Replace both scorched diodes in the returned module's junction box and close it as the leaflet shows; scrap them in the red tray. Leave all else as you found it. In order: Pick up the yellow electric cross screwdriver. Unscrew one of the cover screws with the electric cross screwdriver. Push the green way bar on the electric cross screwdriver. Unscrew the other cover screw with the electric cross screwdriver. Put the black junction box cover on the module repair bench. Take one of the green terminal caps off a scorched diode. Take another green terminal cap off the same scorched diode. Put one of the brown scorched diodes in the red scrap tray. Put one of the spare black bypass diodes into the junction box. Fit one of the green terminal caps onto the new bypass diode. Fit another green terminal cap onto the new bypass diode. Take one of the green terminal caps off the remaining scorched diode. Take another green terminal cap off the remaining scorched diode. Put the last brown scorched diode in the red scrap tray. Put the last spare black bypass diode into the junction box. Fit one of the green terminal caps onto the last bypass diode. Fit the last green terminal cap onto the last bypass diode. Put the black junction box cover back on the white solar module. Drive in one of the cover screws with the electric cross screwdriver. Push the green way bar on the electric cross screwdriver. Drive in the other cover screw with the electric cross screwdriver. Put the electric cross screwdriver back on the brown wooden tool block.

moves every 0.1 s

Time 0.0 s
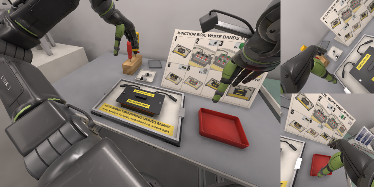C542 R560548313500600501568500574096t515488623i521606624m504606625r487607622l472604602e598518243 L484538364500600499432499427096t515512623i521394624m504394625r487393622l472396602e405525322 E543543

R500499499 L500499499
R500497499 L500497499
R501492499e499493501 L501492499e500494500
R501485498e500486500 L501485499e500486500
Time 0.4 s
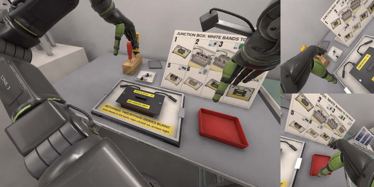C542 R560548313500600500568500574096t515488623i521606624m504606625r487607622l472604602e598519243 L484537365500600499432499427096t515512623i521394624m504394625r487393622l472396602e406525322 E543543

R501479498e500480500 L501478499e500481500
R500475499e498477501 L500474498e501477499
R500475499e498477501 L500474498e500477499
R500477499e499478501 L500477499e500479500
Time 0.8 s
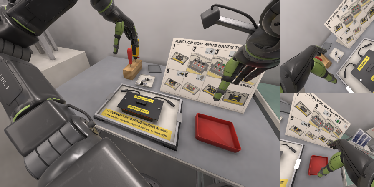C542 R560547313500600500568500574096t515488623i521606624m504606625r487607622l472604602e597519243 L484536364500600499432499427096t515512623i521394624m504394625r487393622l472396602e406524322 E543543

R501478499e499479501 L501478499e500480501
R501478499e499479501 L501478499e500480500
R500480499e500480501 L501479499e500481501
R500479499e500479501 L500479499e499481501
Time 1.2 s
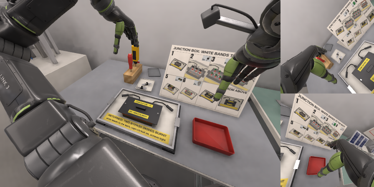C542 R560547313500600500568500574096t515488623i521606624m504606625r487607622l472604602e597519243 L484536365500600499432499427096t515512623i521394624m504394625r487393622l472396602e406524322 E543543

R500478499e500478501 L500478498e499480500
R500477498e499477500 L500476498e500479500
R500478498e499479500 L500477498e500479500
R501479498e500480501 L500479499e500481500
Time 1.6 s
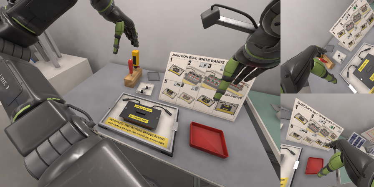C542 R560547313500600500568500574096t515488623i521606624m504606625r487607622l472604602e597518242 L484536364500600499432499427096t515512623i521394624m504394625r487393622l472396602e406524321 E543543

R501482499e500481501 L500482499e499484502
R500487499e501484501 L501487498e498489503
hold
hold
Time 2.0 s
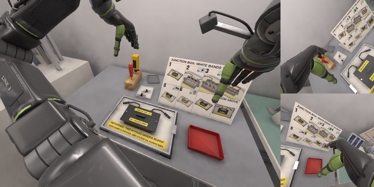C542 R560549313500600500568500574096t515488623i521606624m504606625r487607622l472604602e598518242 L484538364500600499432499427096t515512623i521394624m504394625r487393622l472396602e405525322 E543543

hold
hold
hold
L500498499
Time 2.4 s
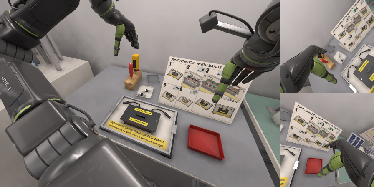C542 R560548313500600500568500574096t515488623i521606624m504606625r487607622l472604602e598518243 L484538364500600499432499427096t515512623i521394624m504394625r487393622l472396602e405525322 E543543

L500498499 B501503505
B503508515
B504514526
R498499501 B506520537
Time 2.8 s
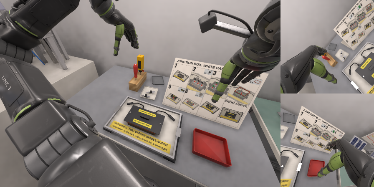C542 R560548314499600501568500574096t515488623i521606624m504606625r487607622l472604602e597518241 L484538365499600499432499427096t515512623i521394624m504394625r487393622l472396602e406525323 E543543

B507526546
B509530555
B509534562
B510538569
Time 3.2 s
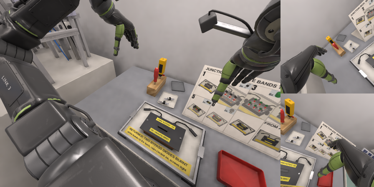C542 R560549313499600500568500574096t515488623i521606624m504606625r487607622l472604602e598518238 L484538365499600499432499427096t515512623i521394624m504394625r487393622l472396602e408525323 E543543

B510541573
B511542577
B511544580
B511544580
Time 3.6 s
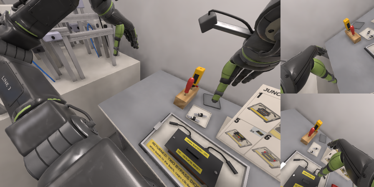C542 R560548313499600500568500574096t515488623i521606624m504606625r487607622l472604602e599518237 L483538364500600499432499427096t515512623i521394624m504394625r487393622l472396602e409525322 E543543

B511544579
B511542577
B511540573
B510537567
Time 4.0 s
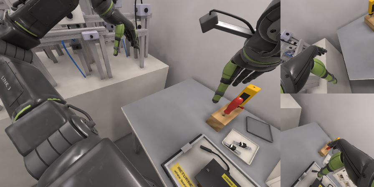C542 R560548313500600500568500574096t515488623i521606624m504606625r487607622l472604602e599518237 L484538364500600499432499427096t515512623i521394624m504394625r487393622l472396602e409525322 E543543

B509534561
B508529554
B507524544
B505519534
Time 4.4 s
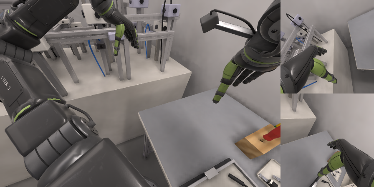C542 R560548313500600500568500574096t515488623i521606624m504606625r487607622l472604602e599518239 L484538364500600499432499427096t515512623i521394624m504394625r487393622l472396602e408525321 E543543

B504513524
B502507514
hold
hold
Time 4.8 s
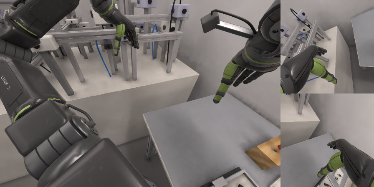C542 R561548313500600500568500574096t515488623i521606624m504606625r487607622l472604602e599518241 L484538364500600499432499427096t515512623i521394624m504394625r487393622l472396602e406524321 E543543

hold
hold
hold
hold
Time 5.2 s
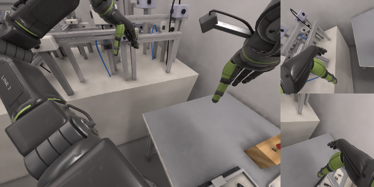C542 R560548313500600500568500574096t515488623i521606624m504606625r487607622l472604602e598518242 L484538365500600499432499427096t515512623i521394624m504394625r487393622l472396602e405525322 E543543

hold
hold
hold
R500500498
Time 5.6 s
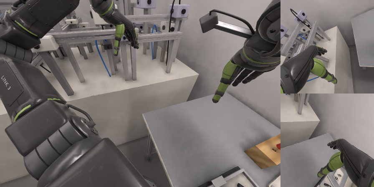C542 R560548313500600500568500574096t515488623i521606624m504606625r487607622l472604602e598518242 L484538364500600499432499427096t515512623i521394624m504394625r487393622l472396602e405525322 E543543

R499501498499499501500 L500499499
R499503498498498503500
R500504497497497505500e503502498
R500506495496497506500e505502495
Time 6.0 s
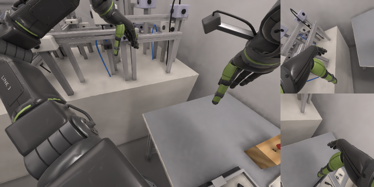C542 R560550312494600497565506576096t515488623i521606624m504606625r487607622l472604602e599519242 L484538365500600499432499427096t515512623i521394624m504394625r487393622l472396602e405525322 E543543

R499508493496496508500e506503494
R499509493495495510500e508506494
R498509492495494511500e508507494
R497509492495493513500e509508492
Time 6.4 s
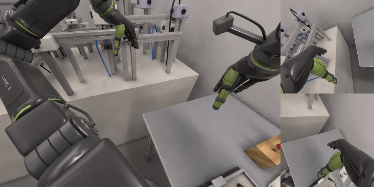C542 R558554310480597489557521580096t515488623i521606624m504606625r487607622l472604602e602521239 L484538365500600499432499427096t515512623i521394624m504394625r487393622l472396602e405525322 E543543

R496509491495493515500e510509491
R495508490495493518500e511510490
R494506490496492520500e512511488
R494503490497492522500e513512485
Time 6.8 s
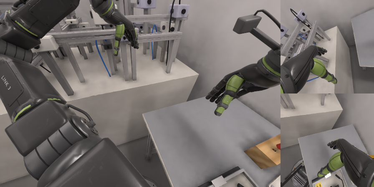C542 R555558306457588478539540583096t515488623i521606624m504606625r487607622l472604602e607526234 L484538365500600499432499427096t515512623i521394624m504394625r487393622l472396602e405525322 E543543

R495499490499493523500e513513484
R496496492501495525500e513514483
R498492493503496527500e513515481
R501486495505498529500e513516479
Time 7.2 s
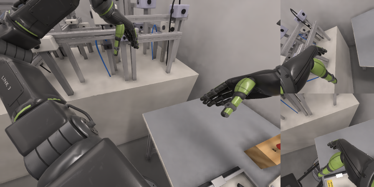C542 R552554303429566476515548587096t515488623i521606624m504606625r487607622l472604602e613532226 L484538365500600499432499427096t515512623i521394624m504394625r487393622l472396602e405525322 E543543

R506482498506500530500e512517478
R512479501508503530500e511517477
R520476503510507531500e511519473
R529473505512511531500e510519471
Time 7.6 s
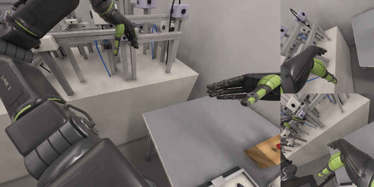C542 R558544305405530488501539592096t515488623i521606624m504606625r487607622l472604602e617539216 L484538365500600499432499427096t515512623i521394624m504394625r487393622l472396602e405525322 E543543

R540472507512515530500e508517471
R550473508512519530500e506515471
R561475509512523529500e505517471
R572478508511528528500e503515469
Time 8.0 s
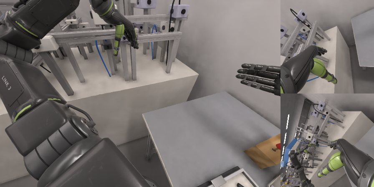C542 R582531310403487520517524596096t515488623i521606624m504606625r487607622l472604602e620547204 L484538365500600499432499427096t515512623i521394624m504394625r487393622l472396602e405526322 E543543

R581481507509532527500e501512470
R588487506506536526500e500512474
R589489504503537526500e500511482
R583492503499535526500e500506488 Le500500501
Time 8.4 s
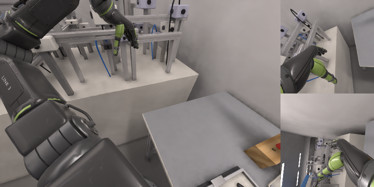C542 R621525314437453561553531579096t515488623i521606624m504606625r487607622l472604602e620551194 L484538365500600499432499427096t515512623i521394624m504394625r487393622l472396602e405525323 E543543

R571496504496531526500e500503497
R557498505494527525500
R545500505493524525500e501498508
R536501504493521525500e501499512
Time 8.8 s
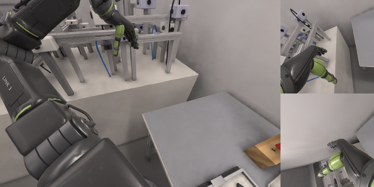C542 R647526317485445582563559551096t515488623i521606624m504606625r487607622l472604602e620552193 L484539365500600499432499427096t515512623i521394624m504394625r487393622l472396602e405526323 E543543

R528505504492519525500e501498515
R522507503491518526500e500493516
R516508502491517527500e500493520
R513511501491517528500
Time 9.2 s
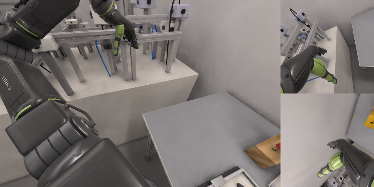C542 R658530318527459587544586527096t515488623i521606624m504606625r487607622l472604602e620549199 L484538365500600499432499427096t515512623i521394624m504394625r487393622l472396602e405526323 E543543

R510511499492517529500
R508513495493519532500
R506514491496522536500
R505517487499526541500
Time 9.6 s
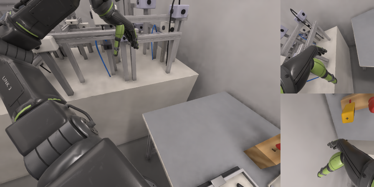C542 R663538316565489575501599513096t515488623i521606624m504606625r487607622l472604602e619544209 L484538365500600499432499427096t515512623i521394624m504394625r487393622l472396602e405525323 E543543

R503519483502528543500
R502519481505529542500
R501519481507529540500e496494514
R500518482507528538500e496494510
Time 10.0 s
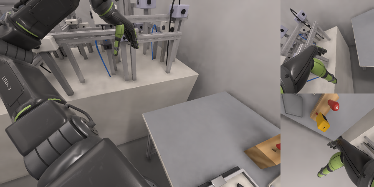C542 R664548307584533543452582531096t515488623i521606624m504606625r487607622l472604602e618541217 L484538365500600499432499427096t515512623i521394624m504394625r487393622l472396602e405525322 E543543

R498516483507528535500e497495508
R496513484507527533500e498497505
R495512486507526531500e499498504
R495510487506525530500e499498504
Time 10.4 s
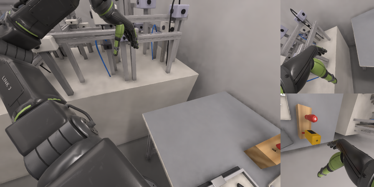C542 R661555300570569517437549561096t515488623i521606624m504606625r487607622l472604602e617539219 L484538365500600499432499427096t515512623i521394624m504394625r487393622l472396602e405525322 E543543

R494507489505523528500e498498502
R493505490505521526500
R493504491504520524500
R494502492503518523500
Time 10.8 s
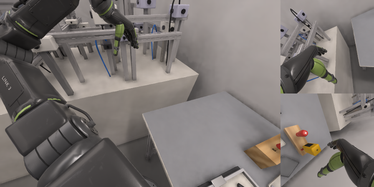C542 R657558296542591504446521582096t515488623i521606624m504606625r487607622l472604602e616539220 L484538365500600499432499427096t515512623i521394624m504394625r487393622l472396602e405525322 E543543

R494500494502516521500
R494499495501515518500e499496502
R494498496501513516500
R495497496501511514500
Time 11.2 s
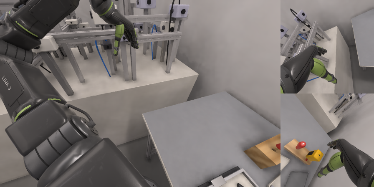C542 R654559294517599500461507592096t515488623i521606624m504606625r487607622l472604602e616539220 L484538365500600499432499427096t515512623i521394624m504394625r487393622l472396602e405525322 E543543

R496498496501509513500
R497497497501508510500
R497497497501506508500
R498498497500504506500
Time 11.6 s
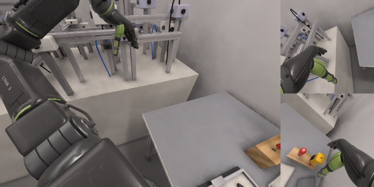C542 R652558294502600500470501596096t515488623i521606624m504606625r487607622l472604602e616539221 L484538365500600499432499427096t515512623i521394624m504394625r487393622l472396602e405525322 E543543

R499499498500503504500
hold
hold
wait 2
R499499498
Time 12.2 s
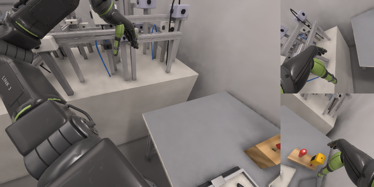C542 R652558294500600500472500596096t515488623i521606624m504606625r487607622l472604602e616539221 L484538365500600499432499427096t515512623i521394624m504394625r487393622l472396602e405525322 E543543

R499498497
R500498497
hold
hold
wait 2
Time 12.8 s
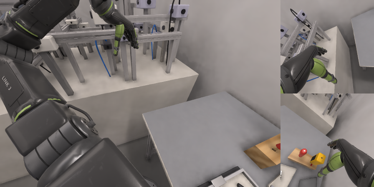C542 R652558293500600500472500596096t515488623i521606624m504606625r487607622l472604602e616539221 L484538365500600499432499427096t515512623i521394624m504394625r487393622l472396602e405525322 E543543

Li501500500r500511501l500502501
Li502500500m501500500r500542494l502524507
Li502500500m502500500r502563467l506554496
Lr503551448l507561468
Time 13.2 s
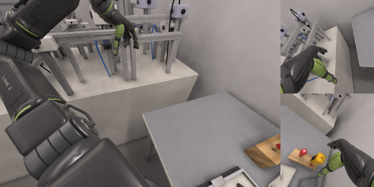C542 R652558293500600500472500596096t515488623i521606624m504606625r487607622l472604602e616539221 L484538365500600499432499427096t515512623i523395624m505394625r488449603l476437606e405525322 E543543

Ll505539455
Ll501511465
Ll500499484
Lr500499495l500499494
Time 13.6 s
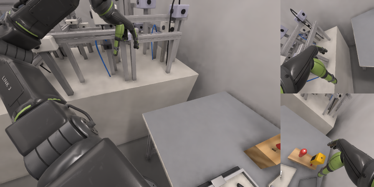C542 R652558293500600500472500596096t515488623i521606624m504606625r487607622l472604602e616539221 L484538365500600499432499427096t515512623i523394624m506394625r490461571l478461563e405525322 E543543

Ll501500497 E490502
E465505
Lr500500499 E431510
E401515
